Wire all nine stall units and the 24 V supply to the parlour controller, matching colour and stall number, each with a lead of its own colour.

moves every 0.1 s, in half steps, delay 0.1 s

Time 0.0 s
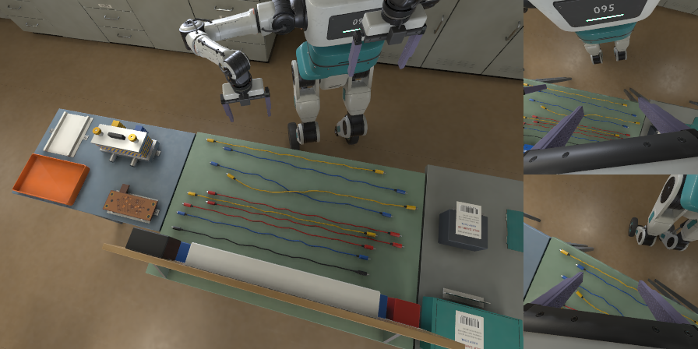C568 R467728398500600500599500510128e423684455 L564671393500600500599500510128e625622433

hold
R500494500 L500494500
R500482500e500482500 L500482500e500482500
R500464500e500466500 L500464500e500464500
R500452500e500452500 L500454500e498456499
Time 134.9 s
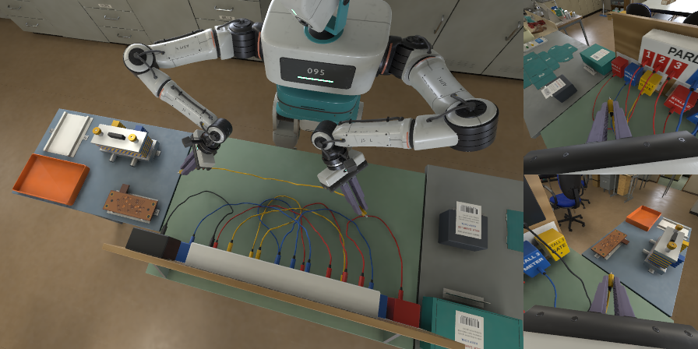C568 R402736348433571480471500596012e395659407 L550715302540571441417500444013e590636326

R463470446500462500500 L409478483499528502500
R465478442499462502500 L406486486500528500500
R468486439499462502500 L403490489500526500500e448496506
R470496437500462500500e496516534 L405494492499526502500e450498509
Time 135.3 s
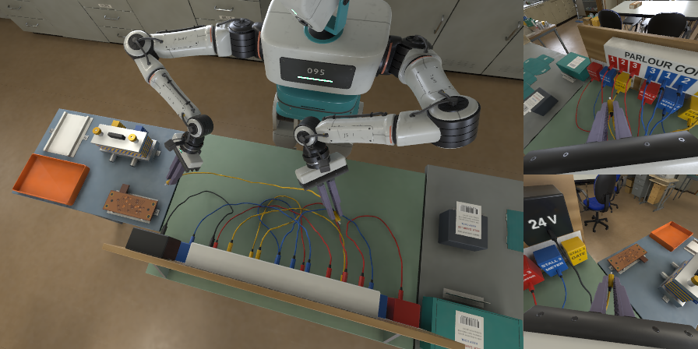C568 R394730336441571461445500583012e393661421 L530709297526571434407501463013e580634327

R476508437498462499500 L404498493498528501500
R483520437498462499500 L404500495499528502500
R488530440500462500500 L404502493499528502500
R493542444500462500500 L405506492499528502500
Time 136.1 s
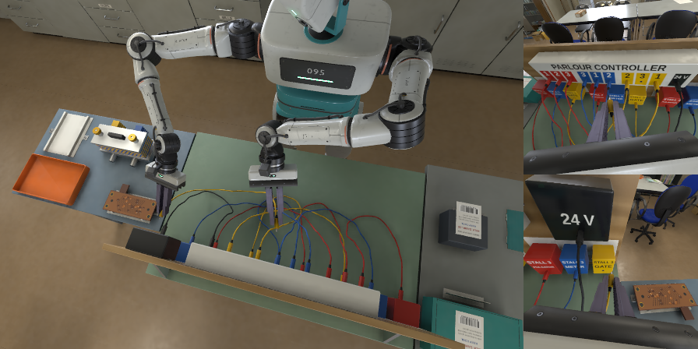C568 R387741310472571435408500539012e392665422 L487710293498571429400501504013e559639330

R504574466500482500500e507526454 L414534459499528502500e482520503
R503568474 L433538452499522502500e475542499
R505552483 L458534457500514500500
R503534488 L480526469
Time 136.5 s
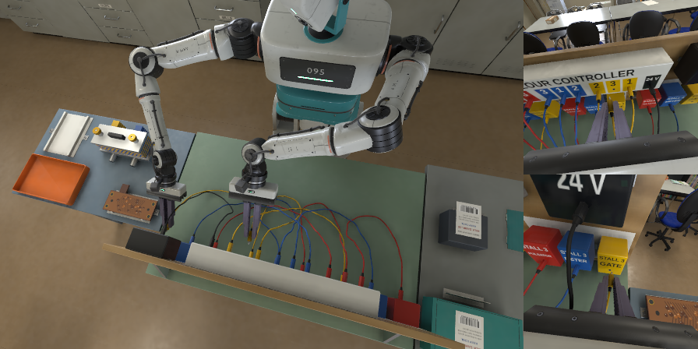C568 R387756302482571432403500526012e394670413 L468717285484571431403501523013e550647331

R503516497 L494512484
hold
R502500501
L501500498
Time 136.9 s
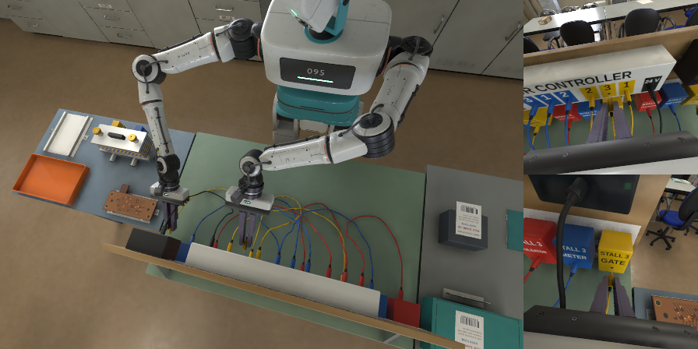C568 R387761301481571432403500526012e394672410 L465720280482571431403500526013e549651331

R500500500500498500500
hold
hold
R498500491 L498500493
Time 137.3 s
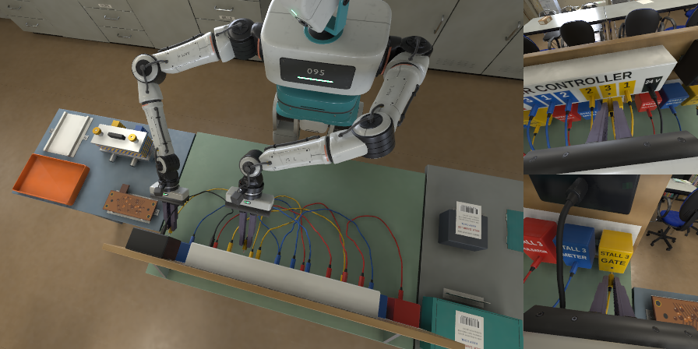C568 R387761301482571432403500525012e394672410 L465720280482571431403500526013e549651331

R497498480 L498500487
R496498478 L496500484
R495500482 L495500482
R495500482 L495498482
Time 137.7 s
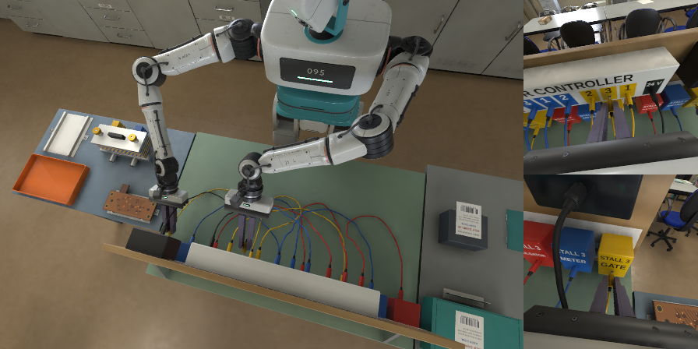C568 R387761298482571432403500525012e395672407 L465720278482571431403500526013e548652331

R494496477 L494498476
R494496471 L492496469
R492496469 L491496466
R493494473 L492496469
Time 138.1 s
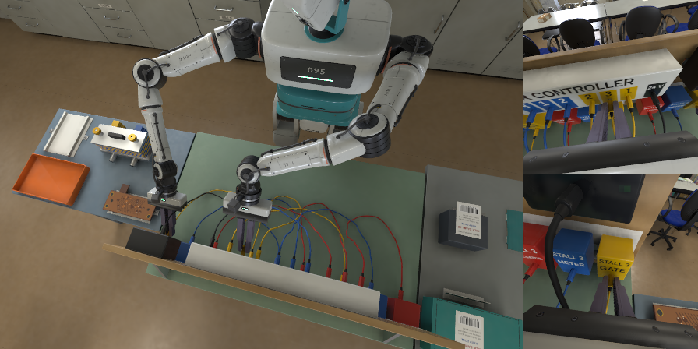C568 R386761296482572433403500526013e396671403 L464720276483572433403501525013e547654331

hold
hold
R497498489 L497498489
R501500502 L501502502
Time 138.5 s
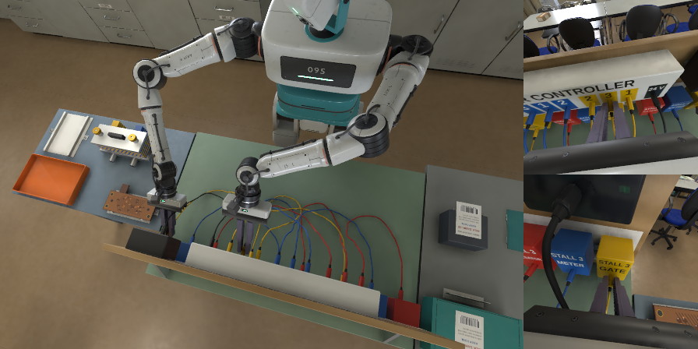C568 R386761296482572433403500525012e397670402 L464720275483573433403501525013e547654331

R503500505 L501502504
R503500503498500499500
hold
hold
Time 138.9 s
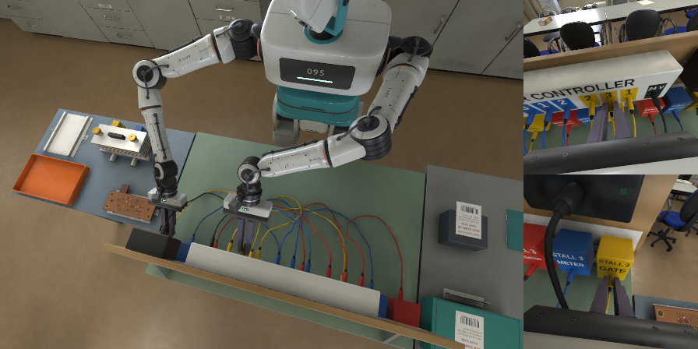C568 R386761296482571432403500526012e396672405 L464721275482570431403500526013e548653331

R501500502500500500510 L501500502502500501510
R503500503500500500508 L501500502502500501508
hold
hold
R503500505
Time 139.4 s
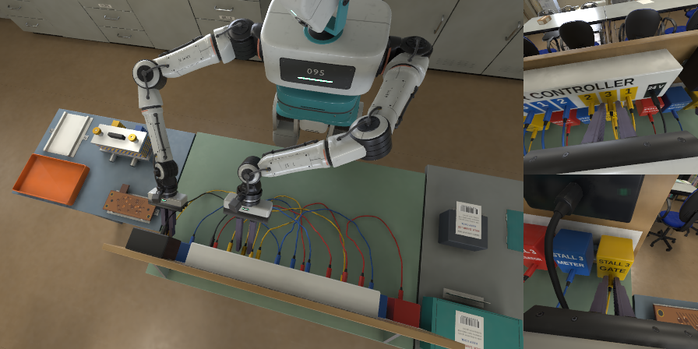C568 R386761296482571432403500526018e396672405 L464721276482571432403500526023e548653331

hold
R500492506 L502494507
R505480518 L505482518
R508464538 L510464536
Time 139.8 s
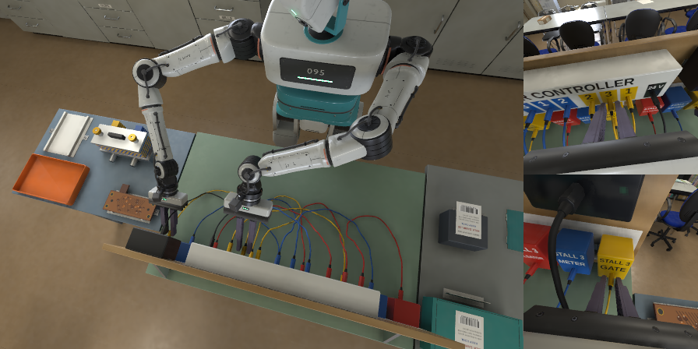C568 R386760297482571432403500526020e395672406 L464720276482571432403500526021e548653331

R514448554 L514448554e515448506
R517438565 L517438565
R518436568 L520434570
R519440566501500498529 L519440566501498498529
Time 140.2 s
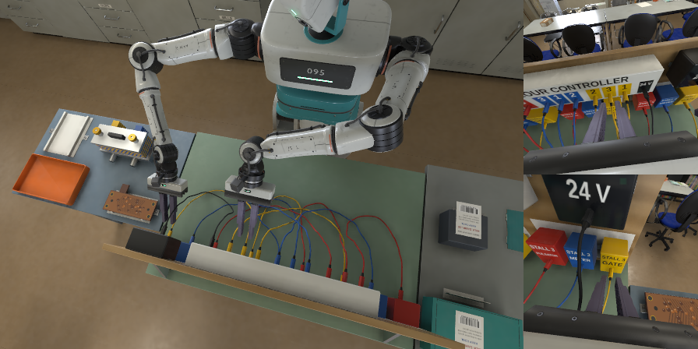C568 R389749308481571432403500526020e392668420 L467709287481570431403500526021e552643331

R517446559 L517446559
R514458548500498500500 L511458549
R509470534 L507470533
R505484518 L505484518
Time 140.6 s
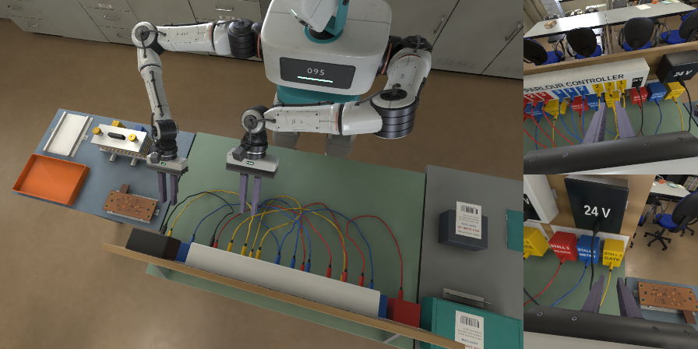C568 R393737321482570431403500526039e393668438 L471697301482570431403500525021e555634334

R500494506 L502494507
hold
hold
hold
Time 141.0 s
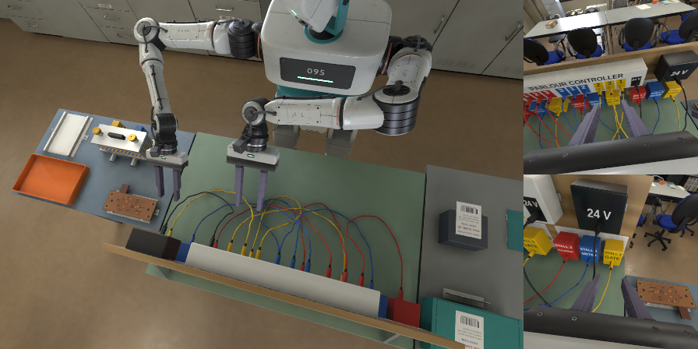C568 R393735324482571431403500525049e393668441 L471695303483571431403500525050e555632335

hold
hold
hold
hold
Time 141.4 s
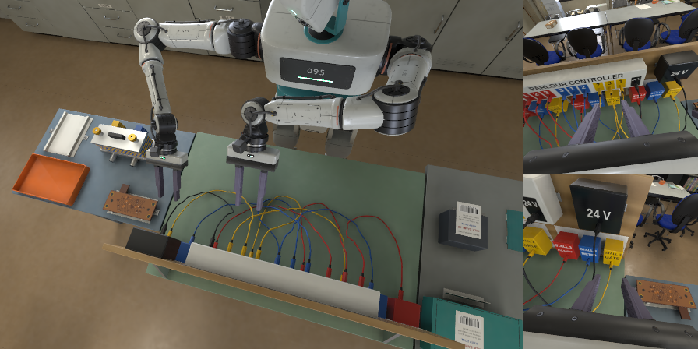C568 R393735324482571431403500525049e393668441 L471695303483571431403500525050e555633335

hold
hold
hold
hold
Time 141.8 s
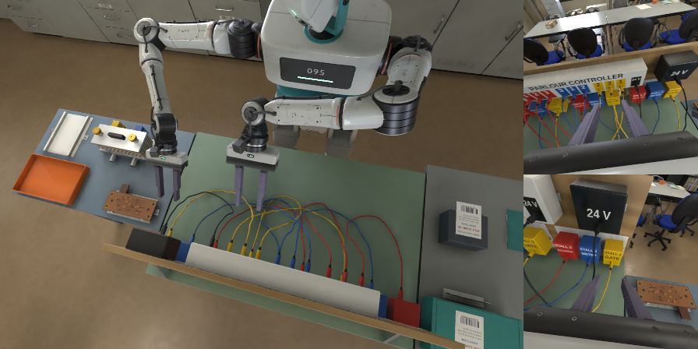C568 R393735324482571431403500525049e393668441 L471695303483571431403500525050e555633335

done
